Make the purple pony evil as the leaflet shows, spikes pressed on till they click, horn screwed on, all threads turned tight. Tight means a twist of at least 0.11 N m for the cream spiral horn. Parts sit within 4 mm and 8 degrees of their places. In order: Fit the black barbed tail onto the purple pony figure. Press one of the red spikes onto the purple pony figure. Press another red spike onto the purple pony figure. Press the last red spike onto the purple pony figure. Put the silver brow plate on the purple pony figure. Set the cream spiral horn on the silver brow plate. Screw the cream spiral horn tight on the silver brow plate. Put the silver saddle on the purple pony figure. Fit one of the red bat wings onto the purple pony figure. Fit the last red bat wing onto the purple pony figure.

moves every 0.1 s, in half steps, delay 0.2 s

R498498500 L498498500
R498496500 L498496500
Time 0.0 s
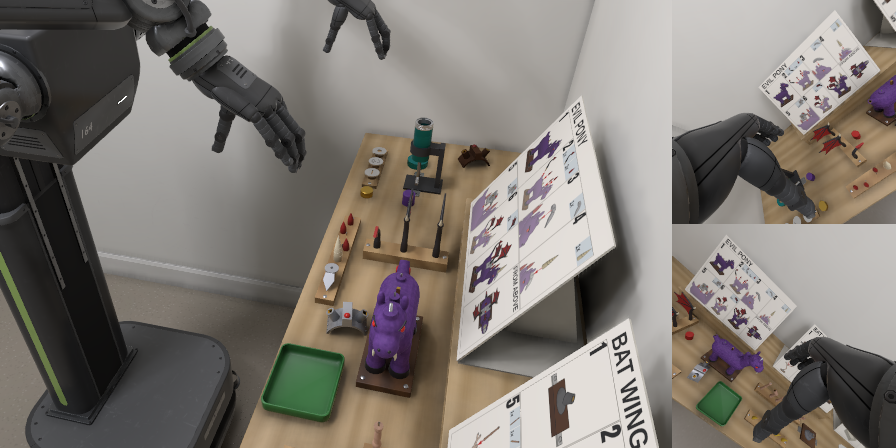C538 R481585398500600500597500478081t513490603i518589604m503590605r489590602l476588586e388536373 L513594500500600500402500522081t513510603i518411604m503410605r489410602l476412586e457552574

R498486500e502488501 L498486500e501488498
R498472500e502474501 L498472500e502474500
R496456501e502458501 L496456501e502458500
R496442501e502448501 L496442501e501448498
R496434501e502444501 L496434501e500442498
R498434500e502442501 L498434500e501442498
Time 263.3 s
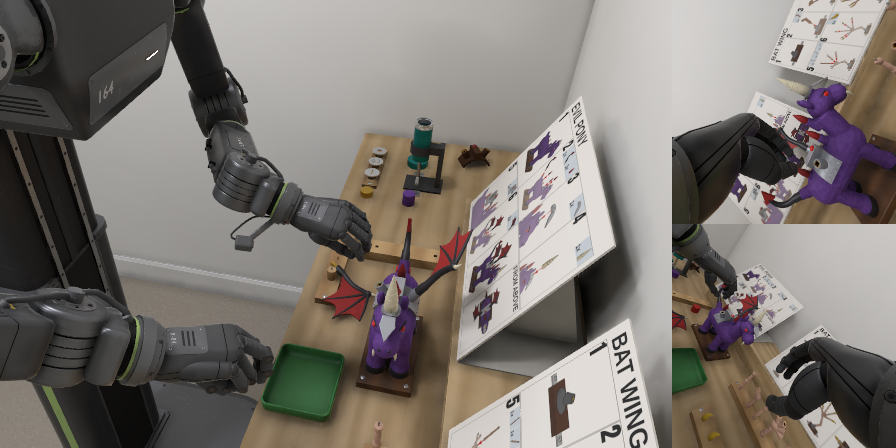C538 R478629349533594510590466527030t513518604i520560605m505561605r492534555l482532550e400546302 L512641417556581513425544550008t512471605i517450605m503451605r490450603l477448592e450621496

L500528531500546515500t500501500i500499500m500498500r500499500l500499500
L500530531500548516500t500507500i500494500m500493500r500494500l500494500
L499532529500548516500t500502500i500499500m500499500r500499500l500499500
L499532529500548516500t500507500i500493500m500494500r500493500l500493500
L499532529500548516500t500501500i500498500m500499500r500498500l500498500
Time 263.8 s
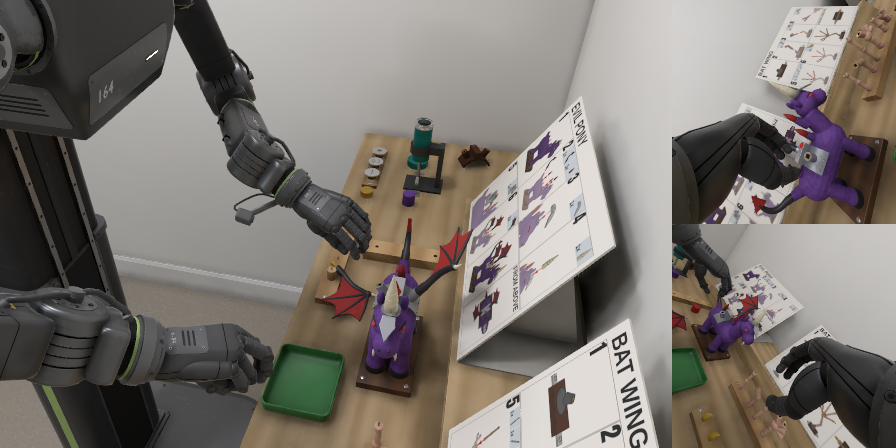C538 R479629349533594510590466527030t513518604i520560605m505561605r492534555l482532550e400546302 L511644421551586501436538566018t512476605i517445605m503445605r490445603l477443592e453616511

L500532531503548518500t500506500i500493500m500494500r500493500l500493500
L502532531505548517500t500510500i500490500m500490500r500490500l500491500
L501532529507548517500t500515500i500485500m500485500r500488500l501488500
L501532529508548514500t500518500i500483500m500482500r500485500l501488498
L501532527508548514500t500519499i500485500m500482499r500484499l500488496
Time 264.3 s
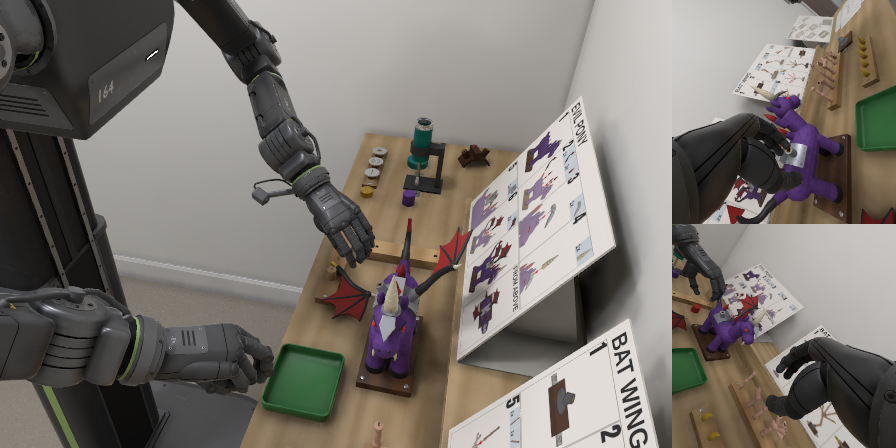C538 R479629349533594510590466527030t513518604i520560605m505561605r492534555l482532550e400546302 L510651426538591486460530586035t512484605i517436605m503437605r490436603l477434592e465604524

L501532529510548514500t500516498i500487499m500484499r500485499l500490495
L503532526510548514500
L503532526510546514500i500494499m500495500r500494500
L503532526510546514500r500496500l499494497
L503532528512546513500
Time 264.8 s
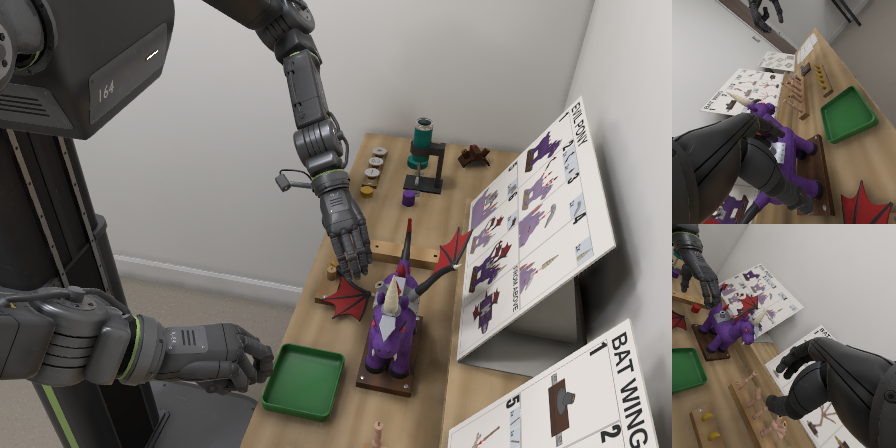C538 R479629349533594510590466527030t513518604i520560605m505561605r492534555l482532550e400546302 L510657430525595481485523596081t512508604i518415605m503413605r490415602l478420590e482590527

L506532531515546510500l499495497
L514532536519546508500e612378367
L514530538520546505500e577416383
L511530534519548503500e546454407
L504532532520550505500e526484427
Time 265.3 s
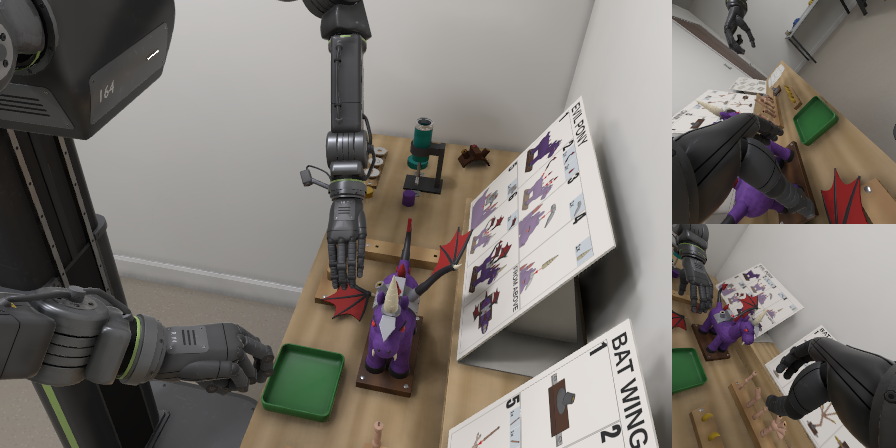C538 R479629349533594509590466527030t513518604i520560605m505561605r492534555l482532550e400546302 L509664434510598481517517597081t512510603i518410604m503410605r490410602l477414587e505568512

L500534531520550505500e514502445
L499534529520550505500e510512446
L499536527519548503500e506518451
L500538523519544503500e503526450
L499542521515538502500e498534459
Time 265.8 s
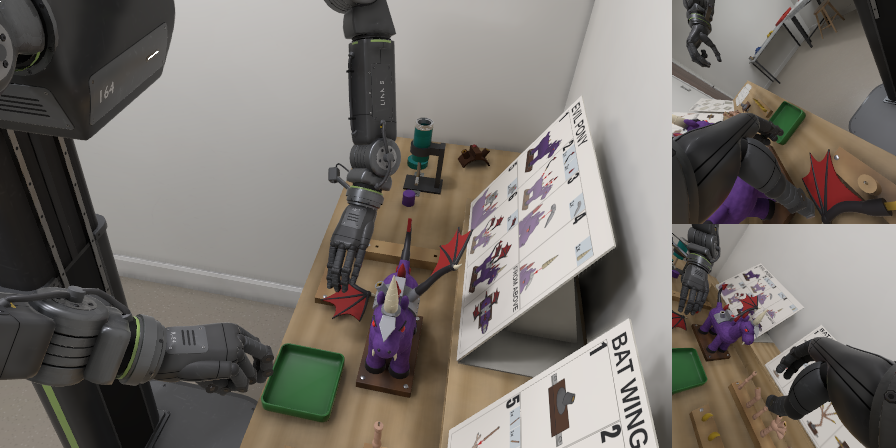C538 R479629349533594510590466527030t513518604i520560605m505561605r492534555l482532550e400546303 L510671440503600491547507588081t512510603i518410604m503410605r490410602l477415587e511564498

L500542515511526501500e493542473
L498540509e488544487
L497528505e489534497
hold
L499506502
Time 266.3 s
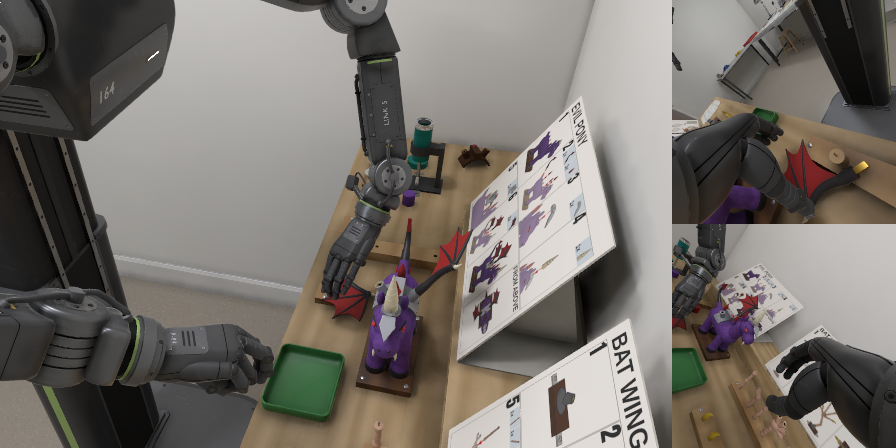C538 R479629349533594510590466527030t513518604i520560605m505561605r492534555l482532550e400546302 L510678444500600499566501575081t512510603i518410604m503410605r490410602l477414587e510571491

hold
hold
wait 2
Li501500500r500505501
Lm501500500r500524500l500511504
Li502500500r501551482l503537501
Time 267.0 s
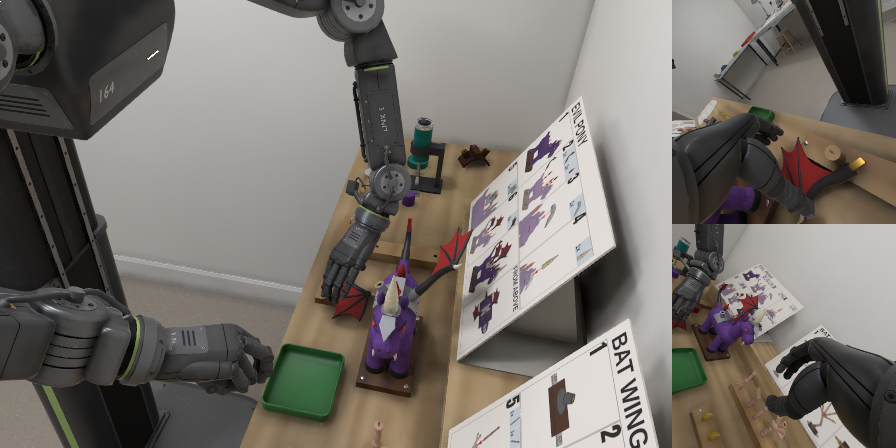C538 R479629349533594510590466527030t513518604i520560605m505561605r492534555l482532550e400546302 L510681444500600500567500574081t512510603i518410604m503410605r490410602l477414587e509573491

Lm502500500r501550460l506552481
Lr501531456l504541461
Ll502516463
Lr501500489l500502481
Ll500498495
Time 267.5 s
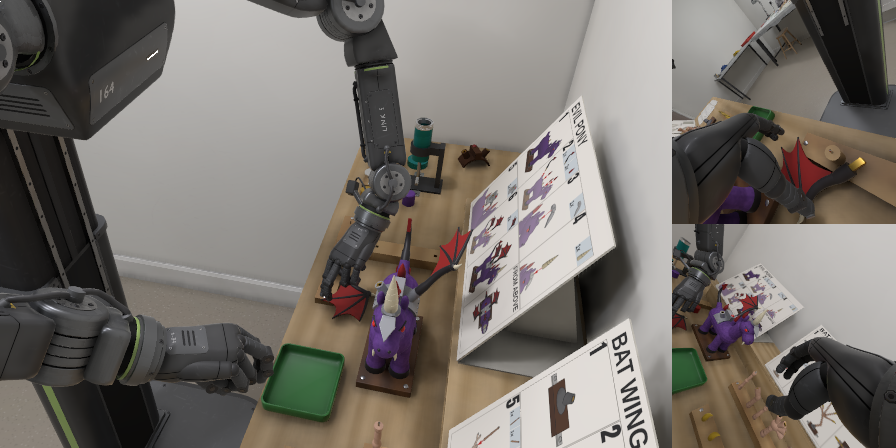C538 R479629349533594510590466527030t513518604i520560605m505561605r492534555l482532550e400546302 L510681444500600500567500574081t512510603i520411604m505410605r491466568l482466571e509573491

Ll500499498
Lr500500499l501500498
L498506501
L498516501l500500499
L498526501e489532497
L498532501500502500500e484538496
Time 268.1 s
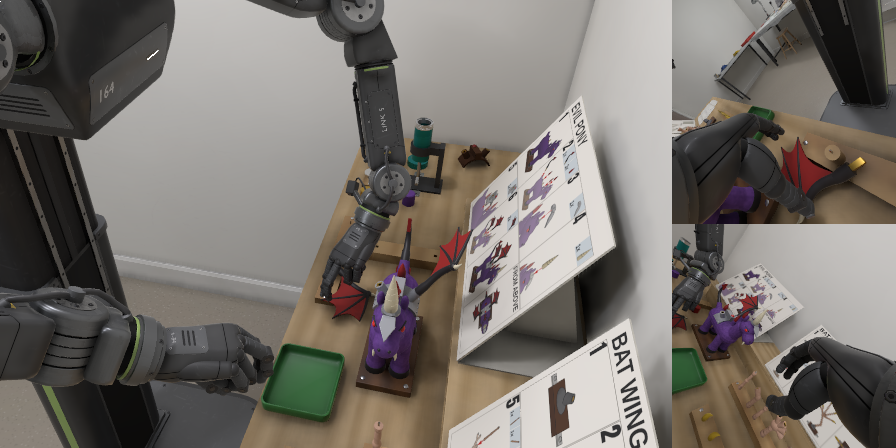C538 R479629349533594510590466527030t513518604i520560605m505561605r492534555l482532550e400546302 L510681444500600500567500574081t512510603i520411604m505410605r492467556l482467551e509573491

L498532501e483538498
L499528502e484534496
L499524502e485530498
L499520502e487526499
L499518502e487524499
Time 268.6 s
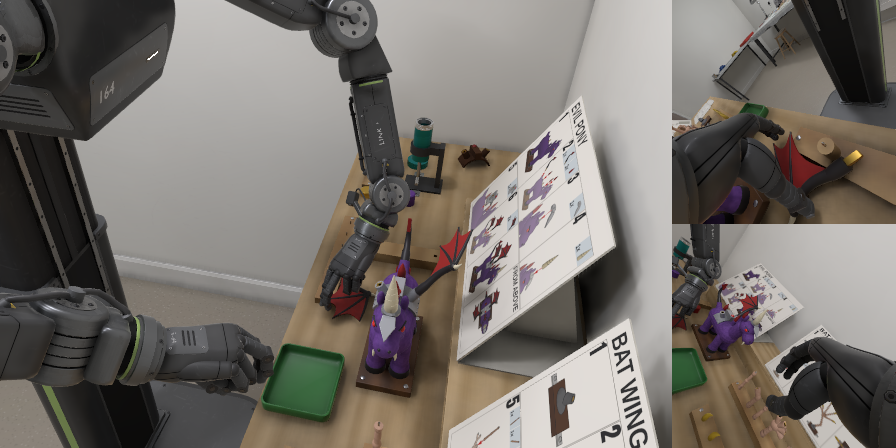C538 R479629349533594510590466527030t513518604i520560605m505561605r492534555l482532550e400546302 L510687444500600500568500574081t512510603i520411604m505410605r492467556l482467550e507580490

L499516502e488520501
hold
hold
hold
Lt500496501i500503501m500502500
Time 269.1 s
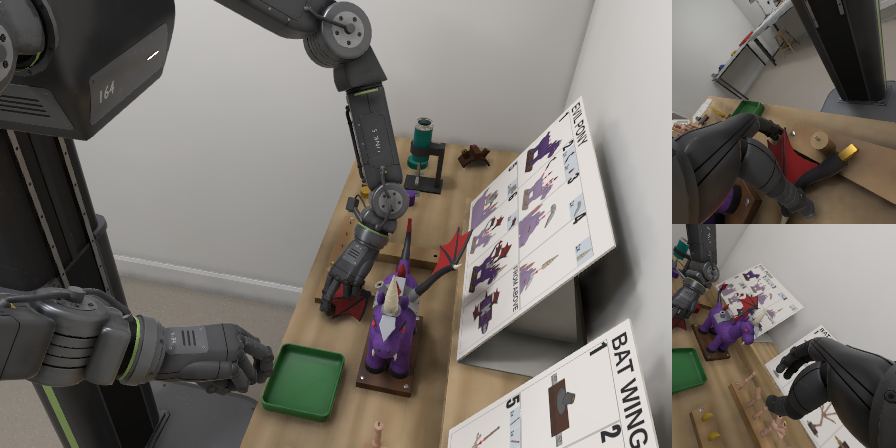C538 R479629349533594510590466527030t513518604i520560605m505561605r492534555l482532550e400546302 L510690444500600500568500574081t512510603i520411604m505410605r492467556l482467550e504584490

L498500501t500491501i500508501m500507500
Lm500513500
Lt500493500i500506500
Lt500500501i501500500m500505500
Lt500495501i500503501m499500500
Lt500489501i500505501m499501500r500499498l501500498
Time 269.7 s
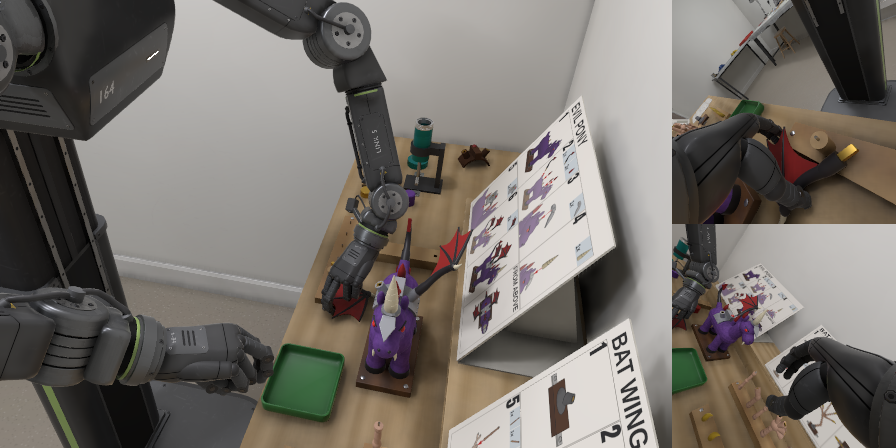C538 R479629349533594510590466527030t513518604i520560605m505561605r492534555l482532550e400546302 L510691444500600500567500574072t512503604i519418605m506420605r492467556l482467550e504585490

Lt500486501i500506501m500502500r500500497
Lt501489501i500506501m500504500
Li500507501r500500498l500500498
Lr500500498
Lr500500498l500500498
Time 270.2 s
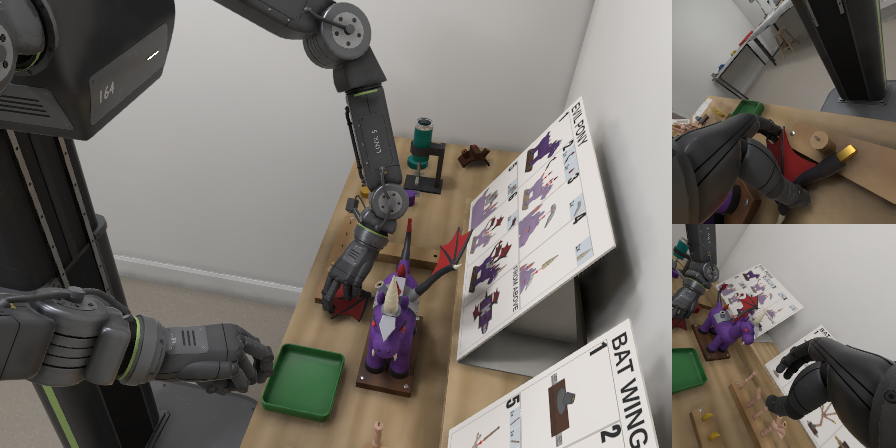C538 R479629349533594510590466527030t513518604i520560605m505561605r492534555l482532550e400546302 L510691443500600500567500574070t512502605i519418605m506420605r492467553l482467548e504584490

hold
Li500506501r500500498l501499498
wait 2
L499490504r500499498l500500498
L499482504e504488515
L501470504e506482523
L501464504e506480530
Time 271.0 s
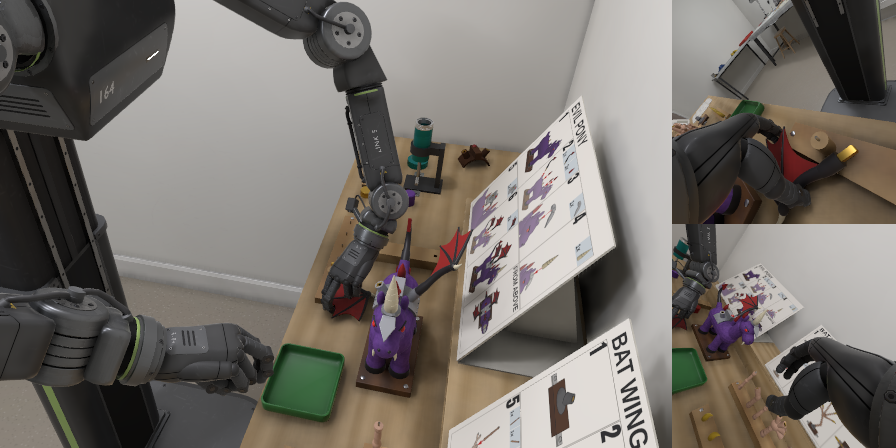C538 R479629349533594510590466527030t513518604i520560605m505561605r492534555l482532550e400546302 L510690443500600500568500574070t512502605i519418605m506421605r492466550l483466545e504584490

L503458503500496500500m499502500r500499499l500499499e506474531
L503458505500492500500e507472533
L503466503499482498500
L503476503499472498500
L501486504499462496500i501506501r499499499
